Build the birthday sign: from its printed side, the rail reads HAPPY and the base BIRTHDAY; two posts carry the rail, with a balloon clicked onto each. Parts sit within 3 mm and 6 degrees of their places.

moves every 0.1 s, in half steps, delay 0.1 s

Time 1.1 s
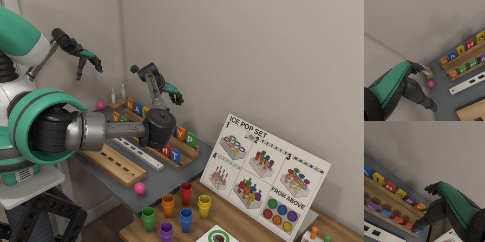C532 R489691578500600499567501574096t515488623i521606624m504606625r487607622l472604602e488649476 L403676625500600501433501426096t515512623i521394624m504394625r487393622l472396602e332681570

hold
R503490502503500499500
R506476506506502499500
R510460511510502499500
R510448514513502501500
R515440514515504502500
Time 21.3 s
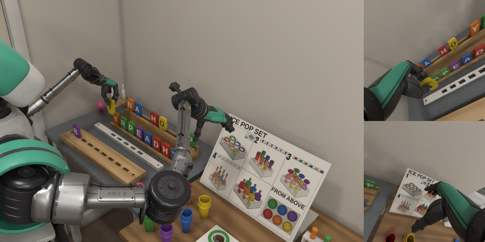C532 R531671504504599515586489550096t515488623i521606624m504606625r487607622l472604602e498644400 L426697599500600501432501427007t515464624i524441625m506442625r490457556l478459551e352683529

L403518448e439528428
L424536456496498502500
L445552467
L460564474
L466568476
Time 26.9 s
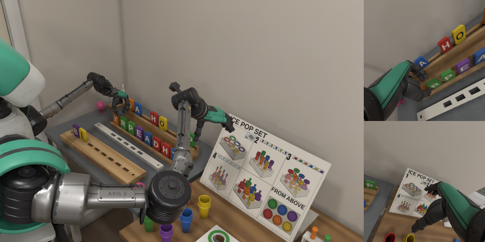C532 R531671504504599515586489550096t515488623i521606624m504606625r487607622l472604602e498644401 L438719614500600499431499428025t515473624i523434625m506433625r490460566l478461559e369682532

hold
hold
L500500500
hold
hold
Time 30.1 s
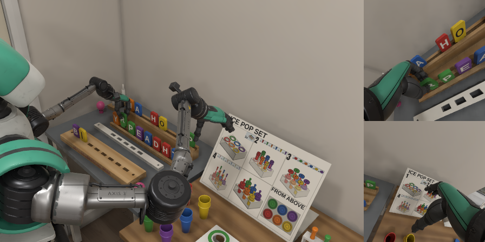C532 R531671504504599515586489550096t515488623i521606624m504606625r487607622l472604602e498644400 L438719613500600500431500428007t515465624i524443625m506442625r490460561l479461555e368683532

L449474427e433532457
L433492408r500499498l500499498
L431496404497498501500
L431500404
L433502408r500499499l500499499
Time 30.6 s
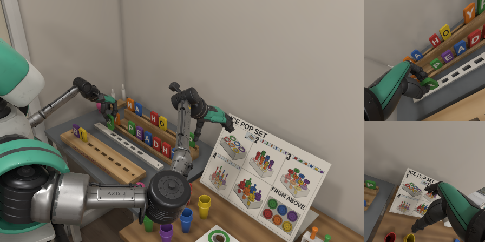C532 R530671504504599515586489550096t515488623i521606624m504606625r487607622l472604602e498644400 L425716594501600500431501427007t515465624i524443625m506442625r490459558l479460552e353689521

L433504419
L436504433
L442510449r499499499l500499499
L453516463
L471520479
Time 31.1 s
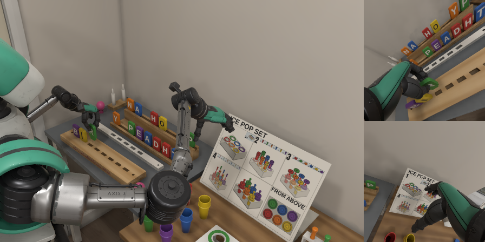C532 R531671504504599515586489550096t515488623i521606624m504606625r487607622l472604602e498644400 L409718576501600500431500427007t515465624i524443625m506442625r490458556l478458551e334692501

L487520494
L498514499
hold
L500500500500498500500
hold
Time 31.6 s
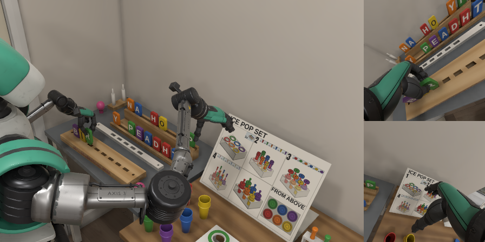C532 R531671504504599515586489550096t515488623i521606624m504606625r487607622l472604602e498644400 L407721576500600499432500427007t515465624i524443625m506442625r490458556l478458551e333692499

hold
hold
L500500500504498500500
L498502499509496501500
L499506497
L498508499
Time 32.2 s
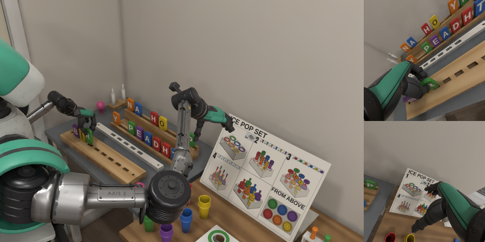C532 R531671504504599515586489550096t515488623i521606624m504606625r487607622l472604602e498644400 L407721576500600503433502426007t515465624i524443625m506442625r490458556l478458551e333693497

L500508500
L500508500
L502508501
L502508501
L502508501
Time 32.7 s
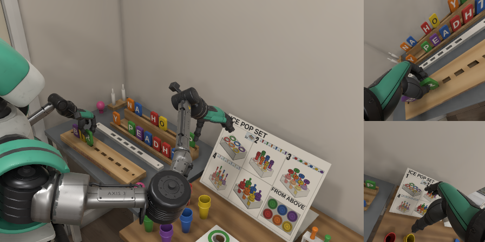C532 R531671504504599515586489550096t515488623i521606624m504606625r487607622l472604602e498644400 L407723576500600503433502426007t515465624i524443625m506442625r490458556l478458551e334693497

L500508500
L498508499
L498506499
hold
Li498508497m500508496r500499499
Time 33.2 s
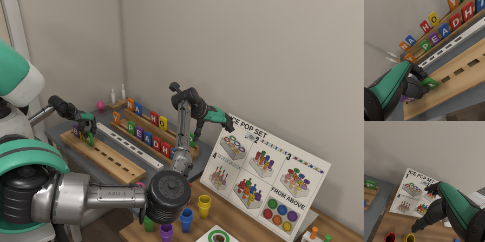C532 R531671504504599515586489550096t515488623i521606624m504606625r487607622l472604602e498644400 L407725576500600503433502426007t515465624i524443625m506442625r490458556l478458551e334693496

hold
L500500500
hold
L500502500
L500508500
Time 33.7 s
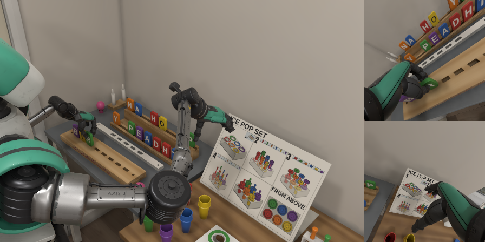C532 R531671504504599515586489550096t515488623i521606624m504606625r487607622l472604602e498644400 L407725576500600503433502426007t515465624i523443625m506443625r490457556l478458551e334693496

L500510500t501493498i499504499m500504498
Lt499500500i500501500m500501500
L500502500t500501500i500499500m500499500
Lt500501500i500498500m500498500
Lt500501500i500497500m500497500
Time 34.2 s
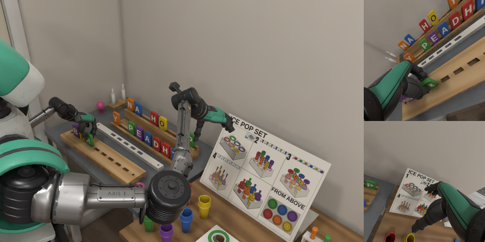C532 R531671504504599515586489550096t515488623i521606624m504606625r487607622l472604602e498644400 L407727576500600503433502426010t515467624i523441625m507441625r490457556l478458551e334693496

Lt500502500i500497500m500497500
Lt500506500i500494500m500493500r500501504l500501503
Lr500501503
Li500496500r500502507l501502506
Li500498500r500501504l500501503
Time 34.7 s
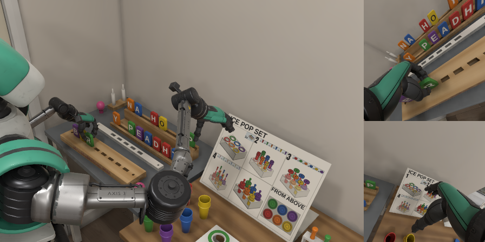C532 R531671504504599515586489550096t515488623i521606624m504606625r487607622l472604602e498644400 L407727576500600503433502426023t515473624i523434625m507434625r490459560l478459554e334693496

L500490500l500500503
L500478500r500500502l500500502
L500460500r500500502
L500448500r500500502
L525452494500502500500r500500502l501500501
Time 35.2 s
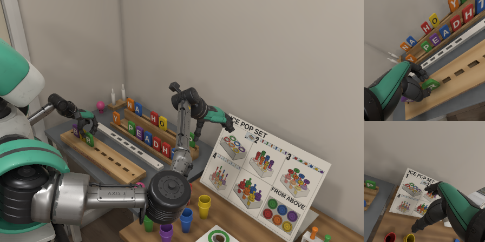C532 R531671504504599515586489550096t515488623i521606624m504606625r487607622l472604602e498644400 L407720576500600503433502426024t515473624i523434625m507433625r490459564l478460558e333693498

L569472485
L605490477
L618498475l500501501
L617498473498502499500
L617498473498502499500
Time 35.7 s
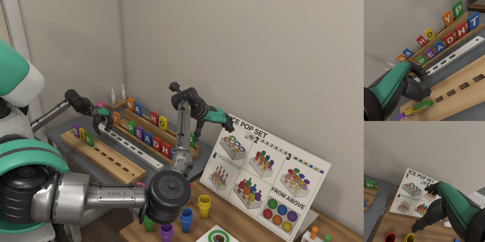C532 R531671504504599515586489550096t515488623i521606624m504606625r487607622l472604602e498644400 L428717571500600503433502426024t515473624i523434625m507433625r490459566l479461559e343695505

L615498471
L614498473
L614500473498502499500
L617500473
L617498473
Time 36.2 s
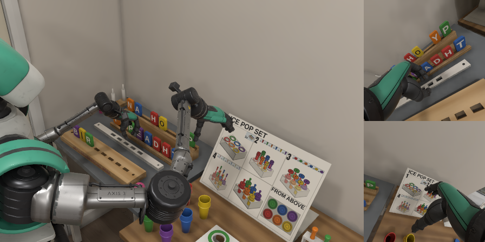C532 R531671504504599515586489550096t515488623i521606624m504606625r487607622l472604602e498644400 L460717564500600501432501427024t515473624i523433625m507433625r490459566l478461559e370696511

L615498471
L615500471
L615500471500502500500e591472506
L614500473e579458524
L610504475499502497500e574450528
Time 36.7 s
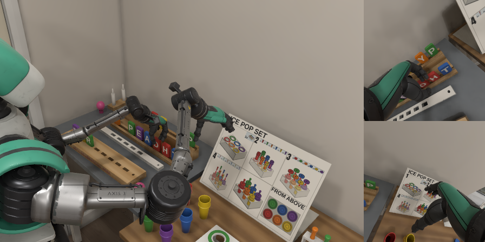C532 R531671504504599515586489550096t515488623i521606624m504606625r487607622l472604602e498644401 L486716558499600501431500427024t515473624i523433625m507433625r490459566l478461559e390692512

L587512479e556456524
L552522486e532474513
L520522494498500499500
hold
L500502500
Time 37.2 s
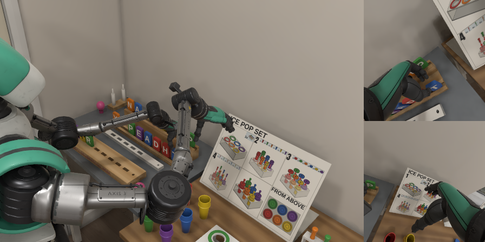C532 R531671504504599515586489550096t515488623i521606624m504606625r487607622l472604602e498644400 L502720554499600500431500428024t515473624i523433625m507433625r490459566l478461559e403684517

hold
hold
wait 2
L498510499
L498522499
L497530498
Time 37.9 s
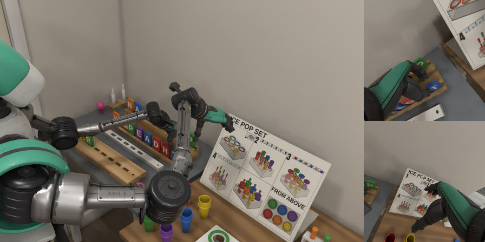C532 R531671504504599515586489550096t515488623i521606624m504606625r487607622l472604602e498644400 L502722554500600500431500428024t515473624i523433625m507433625r490459566l478461559e402684516

L498530499
L498530499
L501524498e496500507
L500514500e495498508
hold
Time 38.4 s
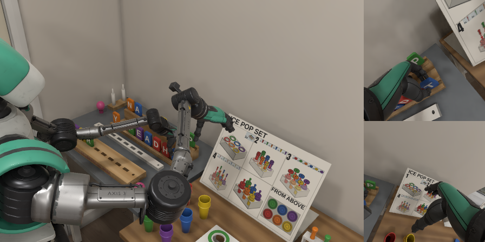C532 R531671504504599515586489550096t515488623i521606624m504606625r487607622l472604602e498644400 L502728554500600500431500428024t515473624i523433625m507433625r490459566l478461559e401685516

L498498499
Lt500497500i500502500m500503500
Lt500495500i500505500m500505500
hold
Lt500496500i500505500m500505500
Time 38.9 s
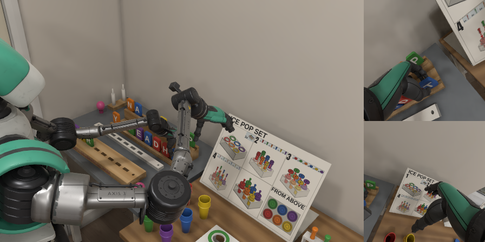C532 R531671504504599515586489550096t515488623i521606624m504606625r487607622l472604602e498644400 L501729554500600500431500428018t515470624i524437625m507437625r490459566l478461559e401685517

Lt500496500i500505500m500505500
Lt500496500i500505500m500505500
Lt500496500i500505500m500505500
Lt500499500i500501500m500501500
L500500500t500493497i499503498m499503498r500500499l501500499
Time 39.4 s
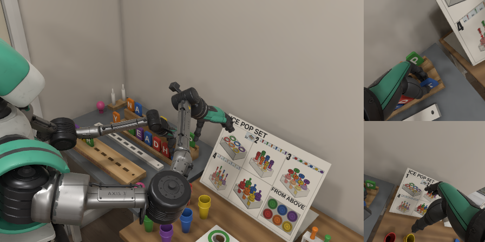C532 R531671504504599515586489550096t515488623i521606624m504606625r487607622l472604602e498644400 L501729554500600500431500428009t515467625i524442626m507442626r490459566l478461559e401685517

Lt501486495i499505498m499505497r500500497l501500497
L500498500t502483494i499507497m499507496
L500484500t502485495r500500497l501500497
L500466500r500500497l501499497
L500442500
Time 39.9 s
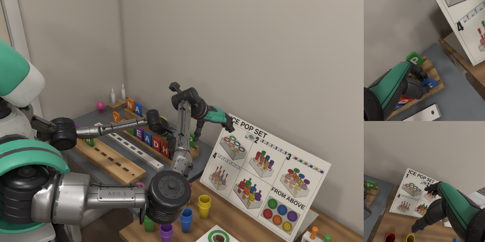C532 R531671504504599515586489550096t515488623i521606624m504606625r487607622l472604602e498644400 L501727554500600500431500428007t515465624i524443625m506443625r490460562l479461556e401684517

L497422501r500500497l500500498
L480412506l500500498
L455418514t501485495r500499497l500500498
L421448523500498500500
L396480529
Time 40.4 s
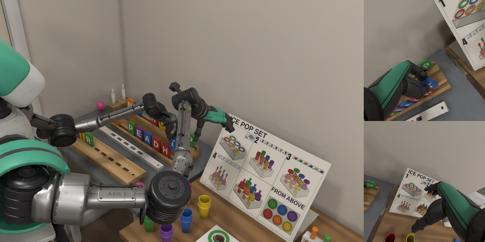C532 R531671504504599516586489550096t515488623i521606624m504606625r487607622l472604602e498644400 L498710555500600500431500428007t515465624i524443625m506443625r490459558l479460553e399683520

L381498531i498507498r500499498l500499499
L380502533
L380502533
L383502532499498502500
L381500531i499508497r499499500l500499500e390492508
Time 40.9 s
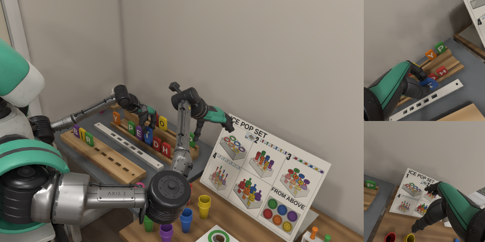C532 R531671504504599515586489550096t515488623i521606624m504606625r487607622l472604602e498644400 L467707563501600501431501427007t515465624i523442625m506443625r490458556l479459551e369688525

L380500533
L379500534
L380502533499498502500
L381506526
L388514516
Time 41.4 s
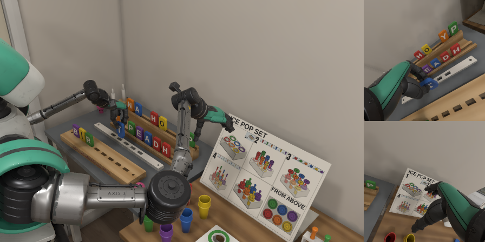C532 R531671504504599515586489550096t515488623i521606624m504606625r487607622l472604602e498644400 L437707571501600500432501427007t515465624i523443625m506443625r490457556l478458551e342684522

L408526499
L431540482
L450546475
L461546475
L476538485502498501500
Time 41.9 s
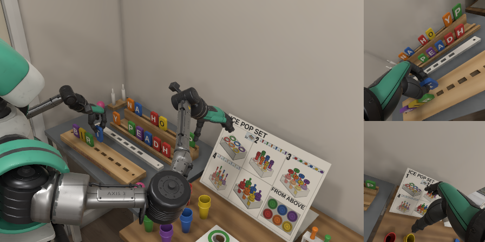C532 R531671504504599515586489550096t515488623i521606624m504606625r487607622l472604602e498644400 L418716569500600500432500427007t515465624i523443625m506443625r490457556l478458551e327684509

L490528494
L498516499
L502506501499500502500
hold
L500498500
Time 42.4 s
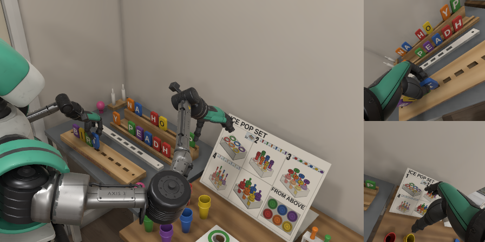C532 R531671504504599515586489550096t515488623i521606624m504606625r487607622l472604602e498644400 L416721568499600501433500426007t515465624i523443625m506443625r490457556l478458551e327685507

hold
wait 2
L500502500497500498500
L501506503495502497500
L501508503
L501508503498500499500
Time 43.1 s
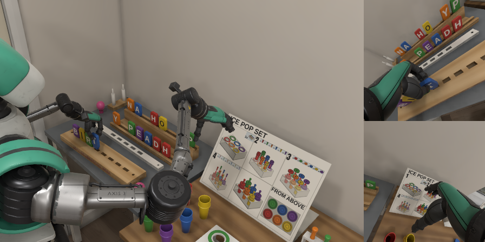C532 R531671504504599515586489550096t515488623i521606624m504606625r487607622l472604602e498644400 L416721568500600499432499426007t515465624i523443625m506443625r490457556l478458551e327685507

L500508500
L500506500
L500506500
L502508501
L502510501
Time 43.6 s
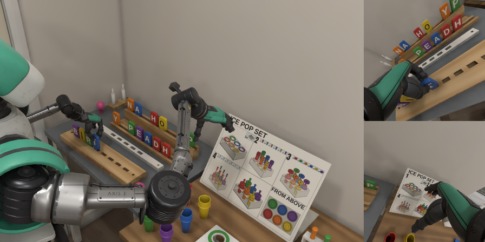C532 R531671504504599515586489550096t515488623i521606624m504606625r487607622l472604602e498644400 L416723568501600498432499426007t515465624i523443625m506443625r490457556l478458551e327685507

L500508500
L499508497
L499506497
hold
hold
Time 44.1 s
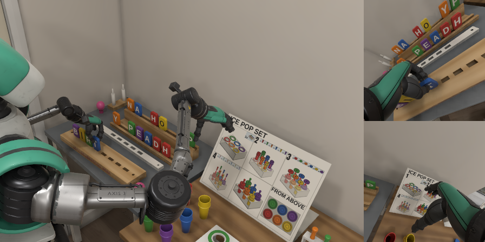C532 R531671504504599515586489550096t515488623i521606624m504606625r487607622l472604602e498644400 L416726568501600498432499426007t515465624i523443625m506443625r490457556l478458551e327685506

L500506500
L500512500t501489497i499506498m500505498
Lt500496499i500502499m500502499
Lt500501500i500499500m500499500
Lt500501500i500498500m500498500
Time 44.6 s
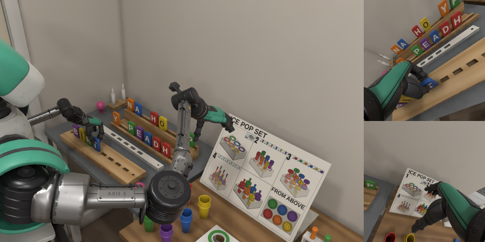C532 R531671504504599515586489550096t515488623i521606624m504606625r487607622l472604602e498644400 L417727568501600498432499426008t515466624i524442625m506442625r490457556l478458551e327686506

Lt500502500i500498500m500498500
Lt500502500i500498500m500498500
L500500500t500505500i500494500m500494500r500501501l500501501
Lt500505500i500493500m500494500r500502504l500500503
Lm500495500r500501503l501502505
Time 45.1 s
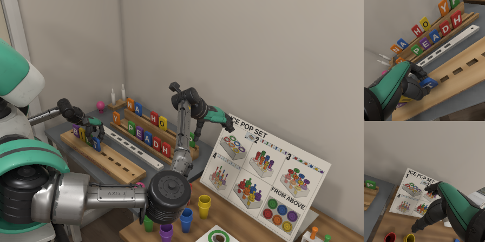C532 R531671504504599515586489550096t515488623i521606624m504606625r487607622l472604602e498644400 L416727568501600498432499426018t515470624i524437625m506437625r490458557l478459552e327686506

Lr500501507l500501503
L500496500l501502504
L500484500
L500470500r500500502l501501503
L502452501r500500502
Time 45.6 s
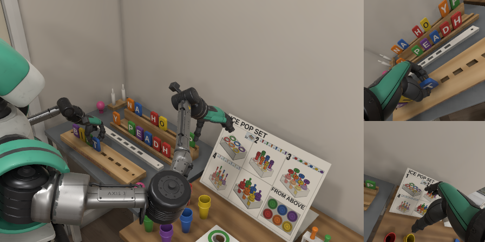C532 R531671504504599515586489550096t515488623i521606624m504606625r487607622l472604602e498644400 L416724568501600498432499426024t515473624i524433625m506434625r490460565l479461558e327685507

L510444499
L549458498
L593480495500502500500
L619496495502502501500
L625498494
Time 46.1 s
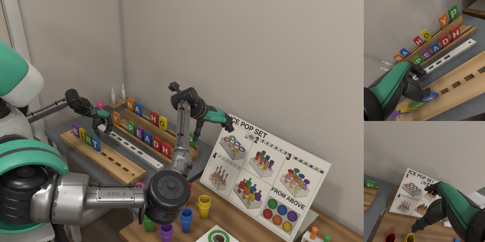C532 R530671504504599515586488550096t515488623i521606624m504606625r487607622l472604602e498644400 L432716567500600498432499427024t515473624i524433625m506434625r490460566l479461559e338687517

L623500493
L624498491501502498500
L622500490
L624500491
L624500491
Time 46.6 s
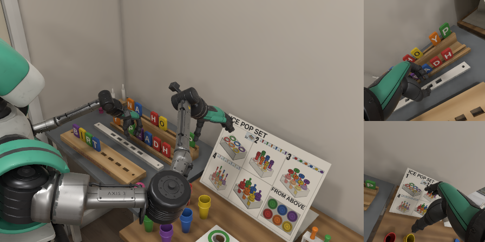C532 R531671504504599515586488550096t515488623i521606624m504606625r487607622l472604602e498644401 L462716566500600499432499427024t515473624i524433625m506434625r490460566l479461559e367690523

L624500491503502499500
L620504491
L610508492
L576518492
L539524494
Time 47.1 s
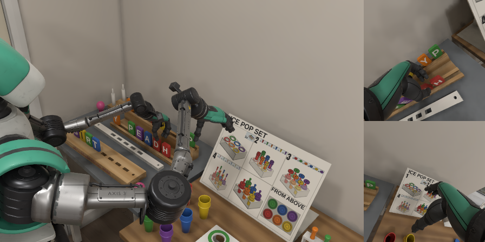C532 R531671504504599515586489550096t515488623i521606624m504606625r487607622l472604602e498644400 L490718564499600500431499428024t515473624i524433625m506434625r490460566l479461559e392685522

L514520497
L503508499
hold
hold
hold
L500510500
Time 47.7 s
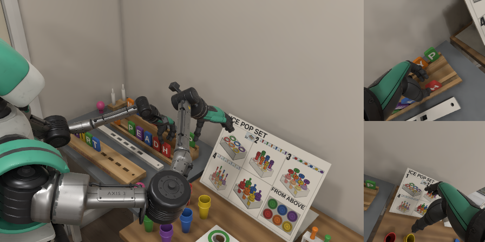C532 R531671504504599515586489550096t515488623i521606624m504606625r487607622l472604602e498644400 L491720564500600500431500428024t515473624i524433625m506434625r490460566l479461559e394685521

L499522497500502500500
L499530497
L501530498
L500528500
L500522500t500498500i500502500m500502500
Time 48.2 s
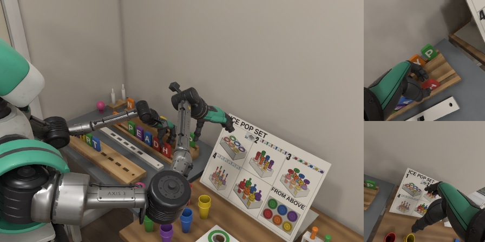C532 R531671504504599515586489550096t515488623i521606624m504606625r487607622l472604602e498644400 L491726564500600500430500428024t515473624i524433625m506434625r490460566l479461559e393686520

L498512499t500495500i500505500m500504500
Lm500504500
L500500500t500496500i500505500m500504500
Lt500496500i500505500m500504500
Lt500496500i500505500m500504500
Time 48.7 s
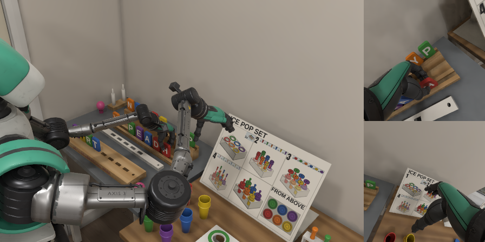C532 R531671504504599515586489550096t515488623i521606624m504606625r487607622l472604602e498644400 L491729564500600500430500428013t515467624i524439625m506439625r490460566l479461559e393687520

Lt500496500i500505500m500505500
Lt500501500i500501500m500505500
Lt501496499i499502499m500501499
Lt501489496i499504498m500502498r500500497l500499498
Lt502482494i499507497m500504497l501500497
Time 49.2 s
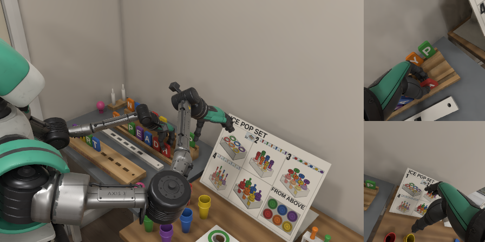C532 R531671504504599515586489550096t515488623i521606624m504606625r487607622l472604602e498644400 L491729564500600500430500428009t515467625i523442625m506442625r490460566l479461559e393687520

Lm500506497r500500497l501499497
L500496500i499508497r500500497l501499498
L500484500t501486495m499507497r500500497l501499498
L500466500r500500497l500500498
L500440500r500500497l500500498
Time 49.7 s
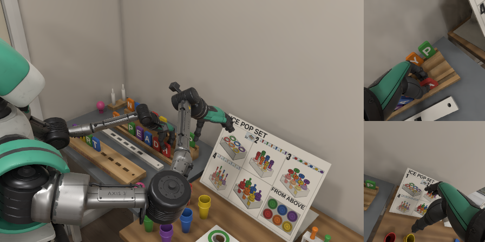C532 R531671504504599515586489550096t515488623i521606624m504606625r487607622l472604602e498644400 L491728564500600500430500428007t515464624i524442625m507442625r490460562l479460555e393687520

L496420500
L476410501t502486495r500499497l500499498
L448420503499498502500
L412450504
L388480505r500499499l500499499
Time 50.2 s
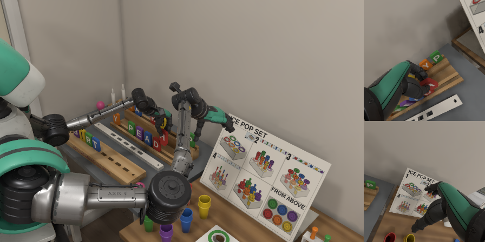C532 R531671504504599515586489550096t515488623i521606624m504606625r487607622l472604602e498644400 L485708564500600500431500428007t515464624i524443625m506442625r490459557l478459552e387686524

L374500505
L371502506499498502500
L374502505r500499499
L374502505
L374506500
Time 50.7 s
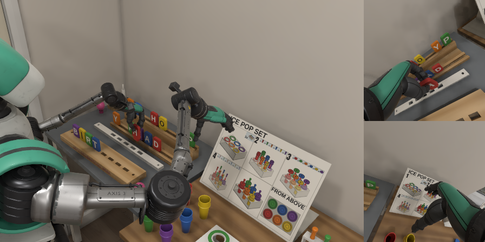C532 R531671504504599515586489550096t515488623i521606624m504606625r487607622l472604602e498644400 L454707565500600500432501427007t515464624i524443625m506442625r490458556l478458551e358689523

L379512496
L400524486499498502500
L425538476
L446548470
L460548474
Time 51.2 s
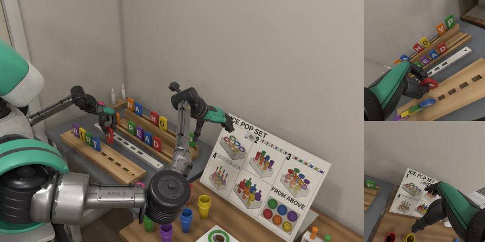C532 R530671504504599515586489550096t515488623i521606624m504606625r487607622l472604602e498644400 L431712563500600500432500427007t515464624i524443625m506442625r490457556l478458551e338688514

L475540484499500502500
L490530494
L497516501
hold
hold
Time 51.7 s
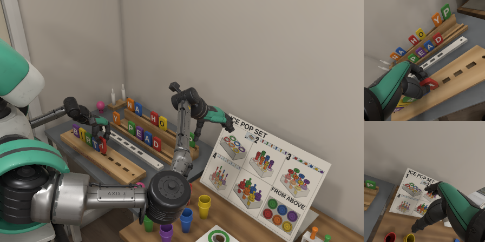C532 R531671504504599515586489550096t515488623i521606624m504606625r487607622l472604602e498644400 L425721559500600499432499427007t515464624i524443625m506442625r490457556l478458551e332688507

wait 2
L499504502501494498500
L498508503502488497500
L499510502
L500510500
L500510500
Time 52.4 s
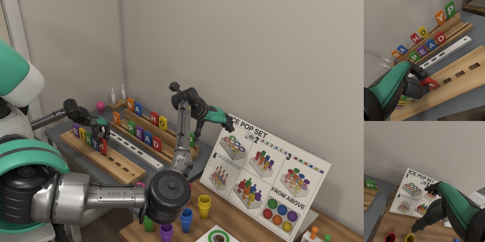C532 R531671504504599515586489550096t515488623i521606624m504606625r487607622l472604602e498644400 L425722560501600500436501423007t515464624i524443625m506442625r490457556l478458551e332689505

L500508500
L500508500
L502508501
L502508501
L500508500
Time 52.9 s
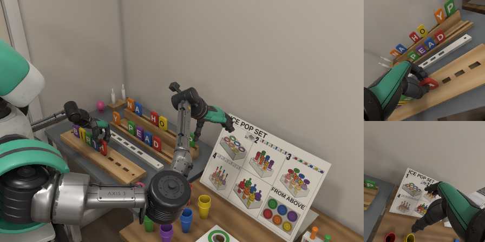C532 R531671504504599515586489550096t515488623i521606624m504606625r487607622l472604602e498644400 L425725560501600500436501423007t515464624i524443625m506442625r490457556l478458551e333690505

L498508499
L498506499
hold
hold
L500500500
